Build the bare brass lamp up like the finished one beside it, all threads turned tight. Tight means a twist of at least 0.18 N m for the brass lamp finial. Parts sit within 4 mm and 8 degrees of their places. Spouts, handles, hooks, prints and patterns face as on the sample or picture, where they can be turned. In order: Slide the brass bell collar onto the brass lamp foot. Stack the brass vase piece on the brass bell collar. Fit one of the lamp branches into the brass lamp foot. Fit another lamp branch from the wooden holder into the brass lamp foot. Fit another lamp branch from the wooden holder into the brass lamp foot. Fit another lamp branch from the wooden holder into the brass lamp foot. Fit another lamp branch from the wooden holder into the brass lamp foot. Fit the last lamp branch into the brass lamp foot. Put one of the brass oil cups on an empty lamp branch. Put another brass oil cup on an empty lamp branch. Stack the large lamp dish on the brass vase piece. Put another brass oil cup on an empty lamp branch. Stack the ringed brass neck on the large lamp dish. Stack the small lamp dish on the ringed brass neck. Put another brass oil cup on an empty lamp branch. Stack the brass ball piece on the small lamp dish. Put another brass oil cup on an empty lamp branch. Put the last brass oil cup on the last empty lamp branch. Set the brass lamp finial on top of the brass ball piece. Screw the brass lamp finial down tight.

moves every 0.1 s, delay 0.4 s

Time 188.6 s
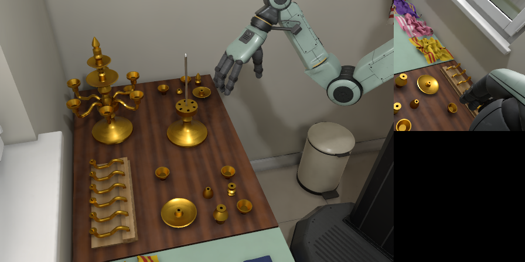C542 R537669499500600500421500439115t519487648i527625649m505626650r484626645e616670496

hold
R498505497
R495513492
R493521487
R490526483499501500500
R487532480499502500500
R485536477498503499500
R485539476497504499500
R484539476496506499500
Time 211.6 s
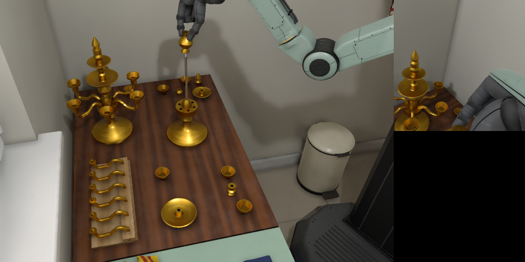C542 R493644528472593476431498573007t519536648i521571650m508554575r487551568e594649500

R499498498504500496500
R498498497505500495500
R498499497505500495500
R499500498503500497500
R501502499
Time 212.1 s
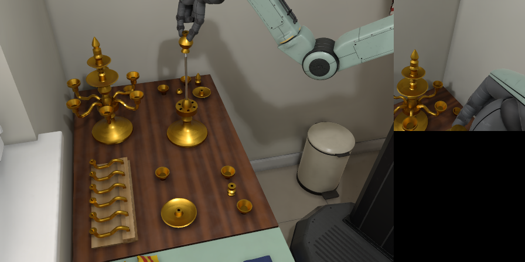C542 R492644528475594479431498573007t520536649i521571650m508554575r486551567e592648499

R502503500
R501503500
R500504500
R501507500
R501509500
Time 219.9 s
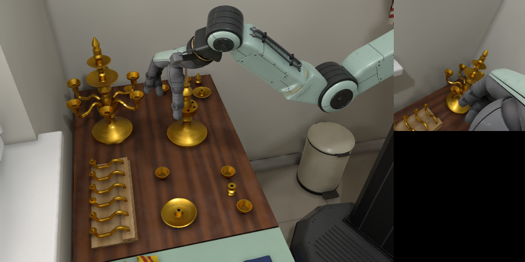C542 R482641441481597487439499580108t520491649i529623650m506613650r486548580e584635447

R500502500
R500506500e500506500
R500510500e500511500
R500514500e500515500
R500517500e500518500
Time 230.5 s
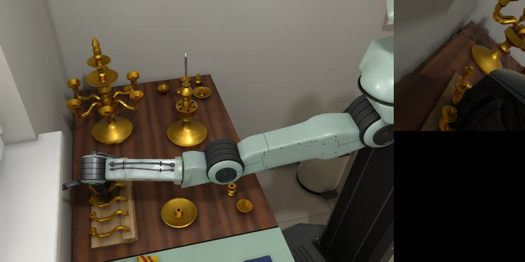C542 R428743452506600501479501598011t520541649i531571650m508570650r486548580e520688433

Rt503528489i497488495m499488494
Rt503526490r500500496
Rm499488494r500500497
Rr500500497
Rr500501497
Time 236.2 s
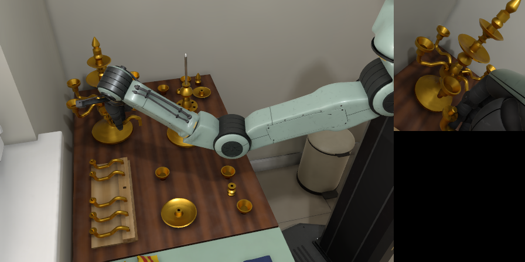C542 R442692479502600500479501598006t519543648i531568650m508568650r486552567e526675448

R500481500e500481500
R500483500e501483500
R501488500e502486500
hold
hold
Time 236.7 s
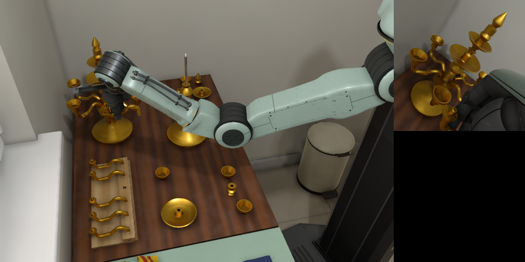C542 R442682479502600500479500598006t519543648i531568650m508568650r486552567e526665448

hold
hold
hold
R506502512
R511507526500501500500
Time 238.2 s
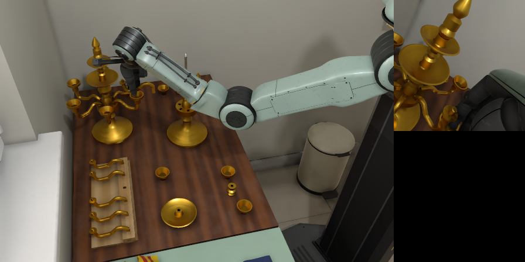C542 R451684515501600499491501600006t519543648i531568650m508568650r486552567e532666468

R528531513501514500500
R526530499501512500500
R519524492500508500500
R512517492500505499500
R507509495
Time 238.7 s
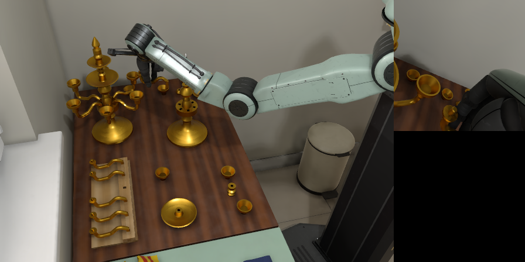C542 R463697536500600499517501599006t519543648i531568650m508568650r486552567e538670476

R503504497
R501501498
hold
hold
hold
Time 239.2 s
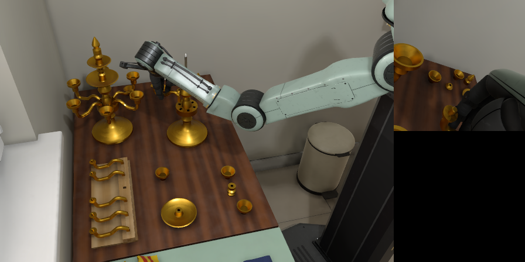C542 R471707534500600500528500596006t519543648i531568650m508568650r486552567e543677474

R500501501500500501500
R499504501501500502500
R499504500
R499502499
R500501500
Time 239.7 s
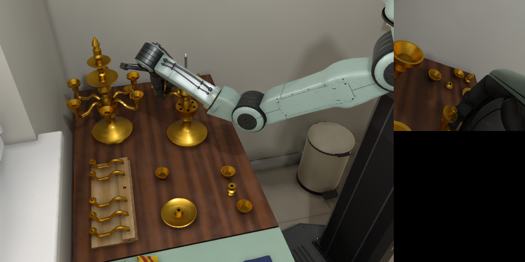C542 R471708534500600500528500596006t519543648i531568650m508568650r486552567e543678474

R501502500
hold
R500501500
hold
hold
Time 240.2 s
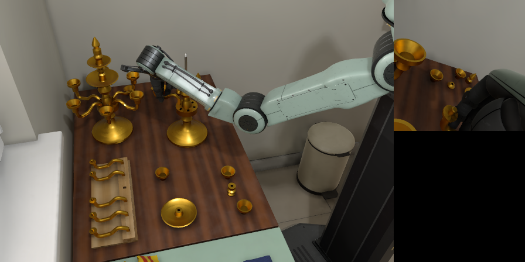C542 R471710534499600500528500596006t519543648i531568650m508568650r486552567e544679473

hold
R500502499501499499500
R499505499501498499500
R499506499
R500506500
R500505500
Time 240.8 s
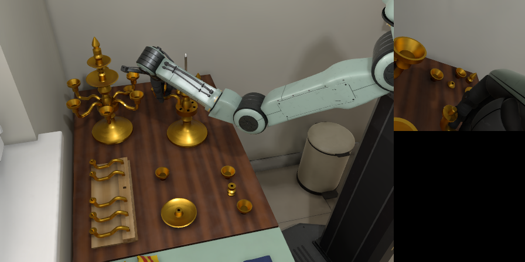C542 R471711534499600501527499596006t519543648i531568650m508568650r486552567e544679473

R500504500
R500502500
hold
hold
R500500500t502519493i498490496m500491496
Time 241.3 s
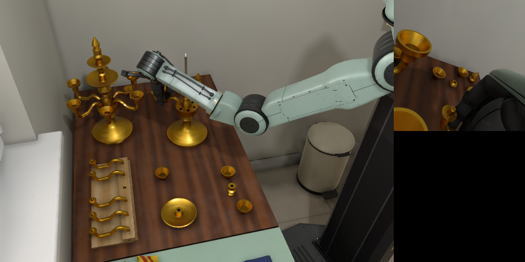C542 R470714533500600501526499597006t519543648i531568650m508568650r486552567e544680473

R500500500500499499500t500506498i499497499m500497499
Rt500499500i500501500m500501500
R500499500500501500500
Ri500501500m500501500
R500498500t500500499i500501500m500501500
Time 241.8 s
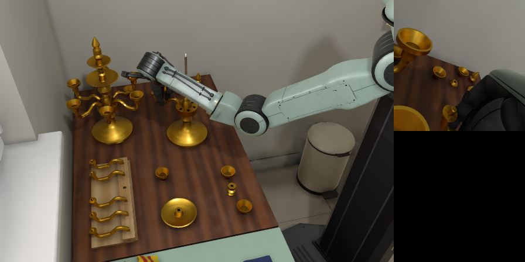C542 R470714533500600501525499597007t519542649i530569650m508568650r486552567e544680473

R500496500t500498500i500503500m500503500
R500493500t500493500i500507500m500507500r500498503
R501488500t500494501r500497507
R501481499500499500500t500496500i500504500r500497508
R501473497501496500500r500498507
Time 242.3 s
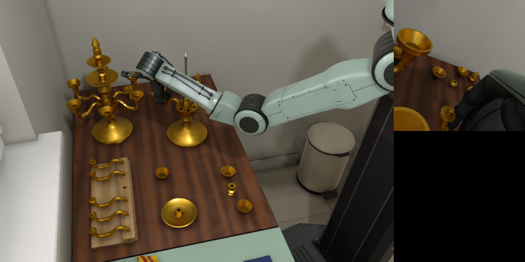C542 R470713534500600501526499596011t519541648i530571650m508571650r486552567e544679473

R501468493501494499500r500499505
R497470481501490498500
R491476468501486498500r500500502
R485486459501486498500
R482493456500487498500
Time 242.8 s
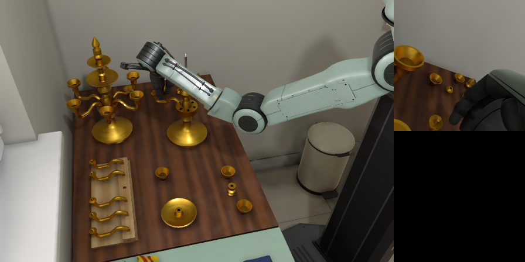C542 R471701532500600502521498598023t519535648i530577650m508577650r487548577e543678472

R480497456499489499500
R479498457499490499500
R479498458498491498500
R478497458498492499500
R478495458499494499500
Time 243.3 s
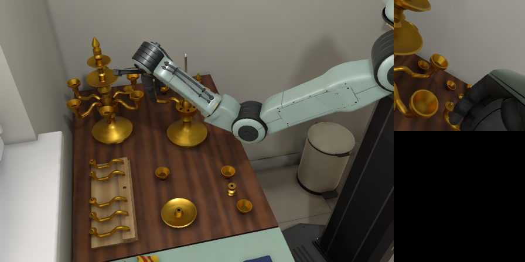C542 R463694510503600504496496600023t519535648i531577650m508577650r487548579e541679462

R478495458499495499500
R479493460498496499500
R482492463498497500500
R485491469499498500500
R488492475
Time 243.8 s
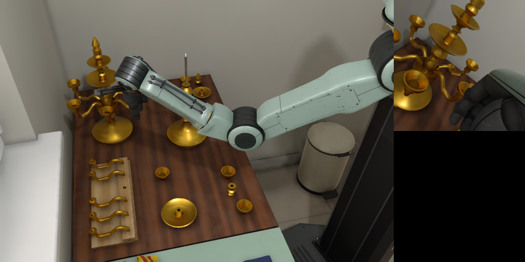C542 R452692486505600503482498598023t519535648i531577650m508577650r487548579e535674450

R494495486
R498498496
hold
hold
hold
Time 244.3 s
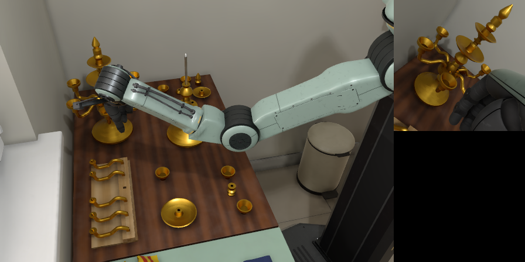C542 R444688471506600501479500598023t519535648i531577650m508577650r487548579e530666443

R501500499500499500500
R501501500
R500506500e500505500
R500512500e500511500
R500517500e500517500
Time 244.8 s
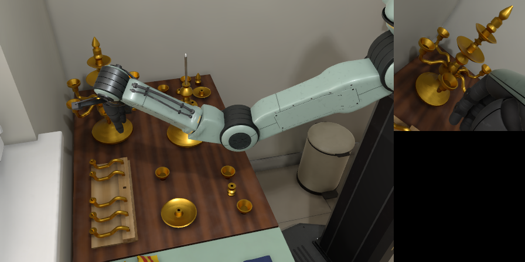C542 R444688471506600501479500598023t519535648i531577650m508577650r487548579e530666443

R500521500e500520500
R500525500e501522500
R500523500e501521500
R500520500e500520500
R500518500e500520500
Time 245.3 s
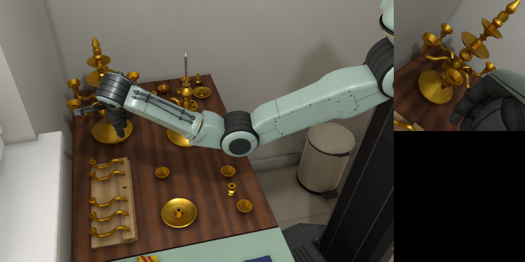C542 R444696471506600501478500598023t519535648i531577650m508577650r487548579e530674443

R500519500e500520500
R500520500e500520500
R500519500e500519500
R500519500e500519500
R500519500e500519500
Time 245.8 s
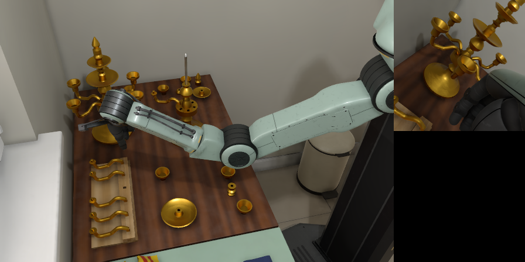C542 R444708471506600501478500598023t519535648i531577650m508577650r487548579e530685443

R500518500e500519500
R500517500e499519500
R500520500e500521500
R500522500e500521500
R500520500e500520500
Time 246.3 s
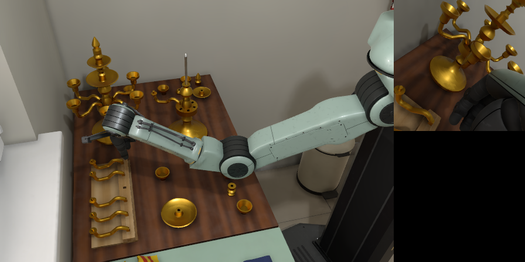C542 R444719471506600501478500598023t519535648i531577650m508577650r487548579e530696443

R500518500e500520500
R500516500e499519500
R500511500e499514500
hold
R501501500
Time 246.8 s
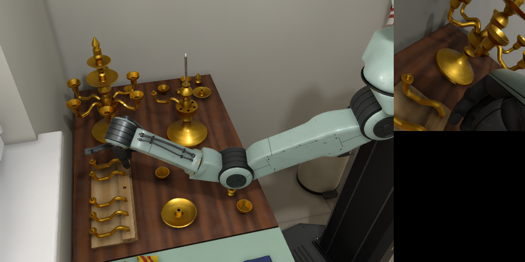C542 R444730471506600501478500598023t519535648i531577650m508577650r487548579e530707443

hold
hold
hold
R491495493503500500500
R482489485507499500500
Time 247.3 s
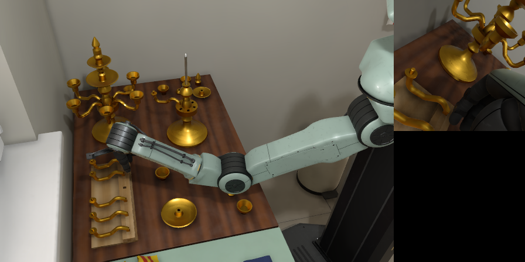C542 R445733471506600501478500598023t519535648i531577650m508577650r487548579e530711443

R478490475508498500500
R478496468506499499500
R480501462
R484504459498500501500
R490505461495500501500
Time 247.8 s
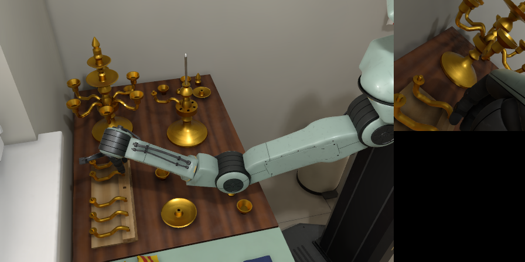C542 R438730465506599509477493597023t519535648i531577650m508577650r487548579e526704437

R494504467494501501500
R497505475494501501500
R499505483495501501500
R500504491
R500502496
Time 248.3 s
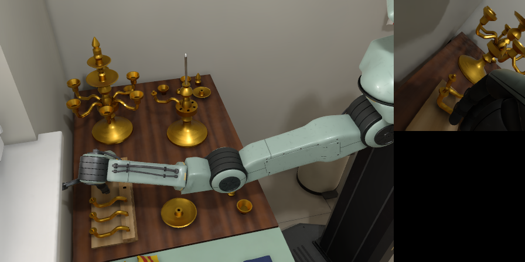C542 R431731444507600506478495597023t519535648i531577650m508577650r487548579e522689427

R500501498499500500500
hold
hold
R500504501
R500510501
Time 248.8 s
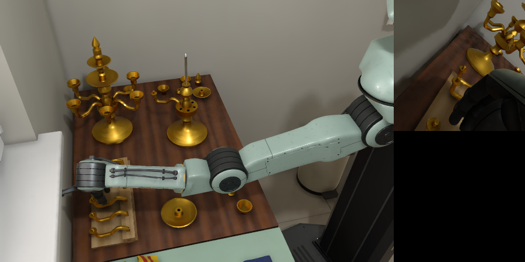C542 R431733439506600501479500598023t519535648i531577650m508577650r487548579e522688425

R500515500
R500517500
R500516500
R500513500
R500508500
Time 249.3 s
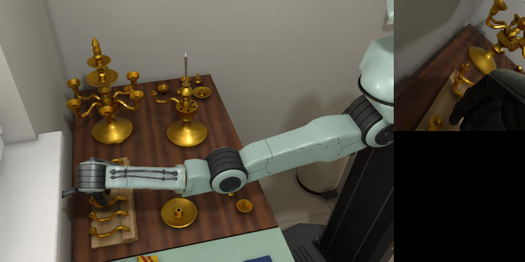C542 R431737439506600501479500598023t519535648i531577650m508577650r487548579e522689426

R500505500
hold
hold
hold
Rt500503501i500496500m500496500
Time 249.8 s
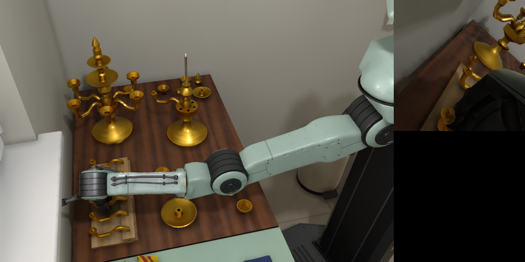C542 R431743439506600501479500598023t519535648i531577650m508577650r487548579e522690426

Rt500504500i500494499m500494499
Rt500505500i500494500m500494500
Rt500506500i500495500m500494500
Rt500505500i500496500m500495500
Rt500500499i500494500m500494500
Ri500495500m500499500
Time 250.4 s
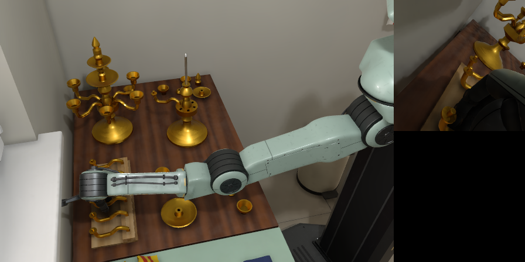C542 R431743439506600501479500598015t519538649i531572650m508572650r487548579e522690426

Rt501511497i499496499m500496498r500500499
Rt502522494i498494497m500493496r500500497
Rt503529490i498490495m499489494r500500496
hold
Ri498487495m499487494r500500497
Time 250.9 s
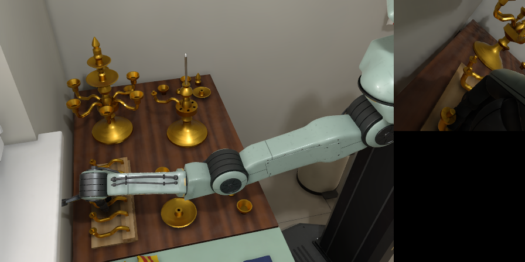C542 R431743439506600501479500598009t519539648i531567651m508567650r487548579e522690426

Rt503525491r500500497
Rr500500497
R500500500r500501497
R500499500500499501500i497488495r500501497
R501497500499499503500
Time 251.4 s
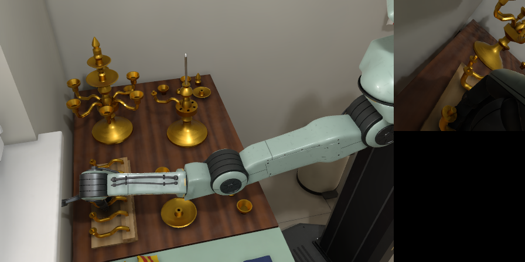C542 R431743439506600501479500598006t519543648i531568650m508568650r487548574e522690426

R501495500499500504500r500501497
R501494500
R500493500
R500492500r500502499
R500490500
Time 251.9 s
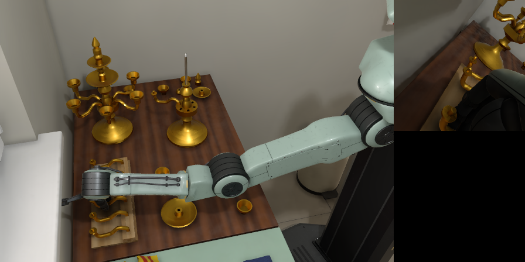C542 R431742439502600500478500598006t520543648i530568650m509568650r487549570e524696426

R500488500
R501487503500498500500
R503486508500495501500
R505485514500492502500
R507482518500490502500
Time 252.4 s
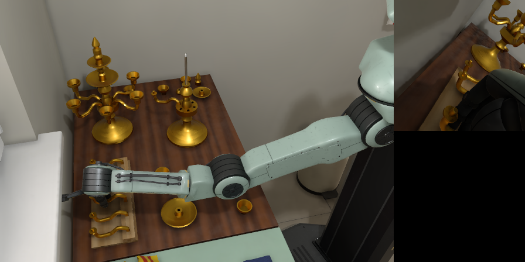C542 R431738439502600500478500598006t520543648i530568650m509568650r486552567e524695426

R509480521500488502500
R511477524500486502500
R512475526500484503500
R513474528500483504500
R515474529500483504500
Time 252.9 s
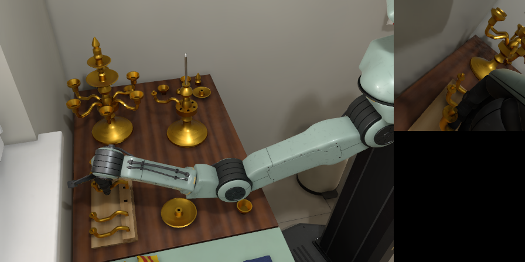C542 R434728447498600500462499593006t520543648i530568650m509568650r486552567e528706431

R516473529500482504500
R517473528500482504500
R518474528500483504500
R519475529499483505500
R520475529498482505500
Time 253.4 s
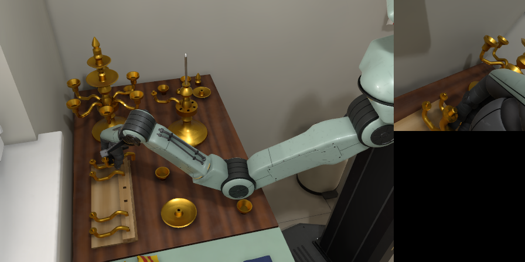C542 R441714462491600498434496575006t520543648i530568650m509568650r486552567e533716444

R522476528499482505500
R524477528499483505500m498486493
R525478528498483505500
R527480528497483505500
R531482528497483506500
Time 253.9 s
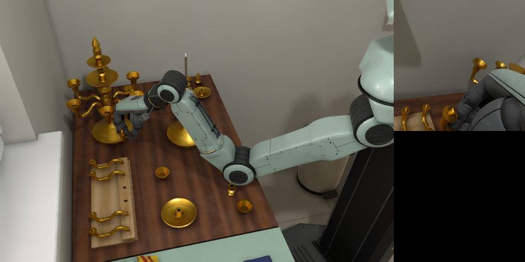C542 R451700478483598493413488549006t520543648i530568650m509568650r486552567e537719462

R535485527498483507500
R540489525498484507500
R545499521498487508500
R548511516499490509500
R544524506501496508500
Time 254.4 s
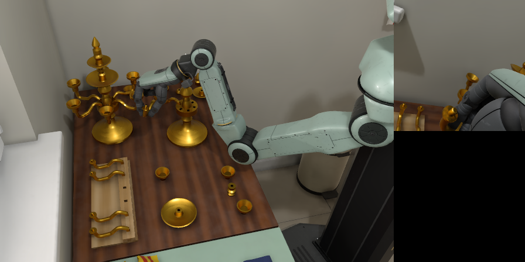C542 R467690493475595483404478518006t520543649i530568650m507567650r486552567e545719484

R537532497503502506500
R529537490504505504500
R522539487504507503500t502525491m500488493
R517540487504509502500
R514540485505511500500
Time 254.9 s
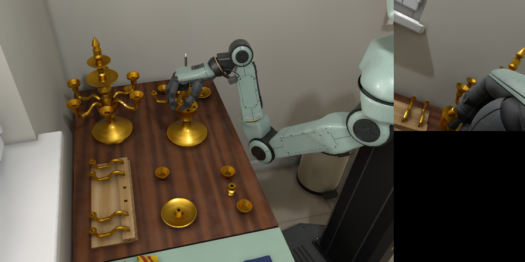C542 R490697500462591482408462505006t520542649i530568650m507567650r486552567e567735490

R511540484506511499500
R509540483506512499500
R508541482506513499500
R507537485506512498500
R506531488505510498500
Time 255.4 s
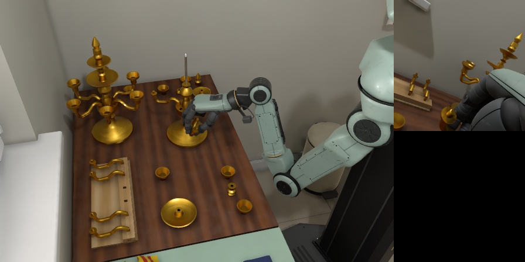C542 R500719493457590498411458517006t519542649i530568650m508567649r486552567e588754467

R503518493503506499500
R501506498
hold
hold
hold
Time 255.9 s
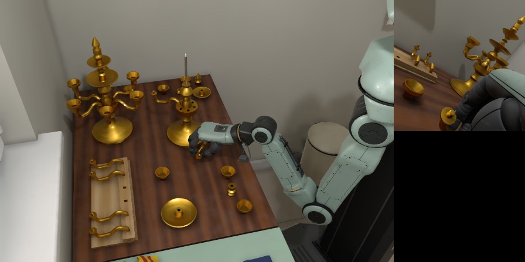C542 R503737487460591515415458531006t519542649i530568650m508567649r486552567e608760449

R500498500
R500495500e498496501
R500491500e499492501
R500488500e499489500
R501486500e500486500
R501483500e500483500
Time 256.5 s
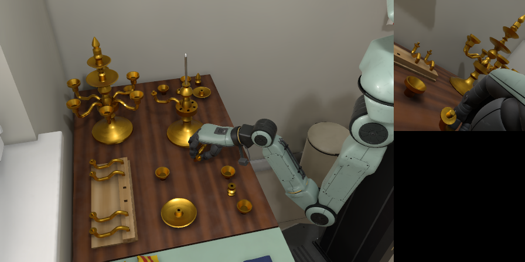C542 R503737487460591515415458531006t519542649i530568650m508567649r486552567e607760450

R500480499t501526490e499481500
R500477499e497480501
R500475500e495479502
R500477500e496479502
R500480500e499480500
